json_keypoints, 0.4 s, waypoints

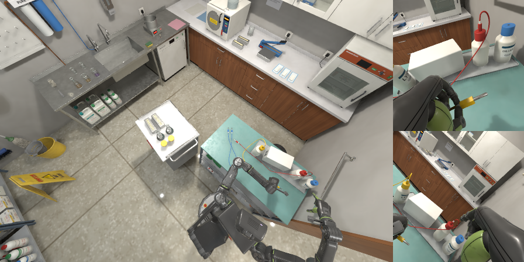R 485 -139 420, 22 13 -97, 84 47 25, 71, tips 15 -12 123, 15 104 124, 7 43 74, -10 40 66, -21 39 60. L 493 7 138, 8 -38 -92, -92 -38 7, 0, tips 17 -38 106, 19 -55 107, 6 -45 63, -10 -42 56, -22 -41 51. Base. Camera -116 341 1513, 24 32 -91, 81 -59 1
{"right": {"points": [458.4, -154.3, 535.6, 446.4, -160.8, 408.0, 523.0, -117.7, 431.0], "thumb": [15.0, -12.1, 122.8], "index": [15.5, 104.3, 124.2], "middle": [6.5, 43.2, 74.2], "ring": [-10.0, 40.3, 65.8], "little": [-21.3, 38.9, 59.6]}, "left": {"points": [482.8, 52.4, 249.0, 483.6, 3.3, 139.1, 502.1, 10.9, 137.7], "thumb": [17.5, -38.5, 105.7], "index": [18.8, -54.7, 107.1], "middle": [6.3, -44.9, 62.8], "ring": [-9.8, -42.4, 55.8], "little": [-22.0, -41.5, 50.7]}, "base": [0.0, 0.0, 0.000]}

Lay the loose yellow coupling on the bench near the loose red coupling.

{"right": {"points": [458.2, -154.0, 535.7, 446.1, -160.6, 408.0, 523.0, -117.3, 431.1], "thumb": [15.0, -12.2, 122.7], "index": [15.8, 105.7, 123.5], "middle": [6.5, 43.2, 74.3], "ring": [-10.0, 40.7, 65.3], "little": [-20.8, 39.0, 58.9]}, "left": {"points": [475.7, 128.2, 275.2, 489.4, 75.5, 167.8, 504.9, 88.2, 165.5], "thumb": [18.5, -47.9, 101.3], "index": [20.4, -46.2, 102.7], "middle": [6.3, -45.0, 62.9], "ring": [-9.9, -42.4, 55.8], "little": [-21.7, -41.5, 50.6]}, "base": [-0.1, 0.0, 0.000]}
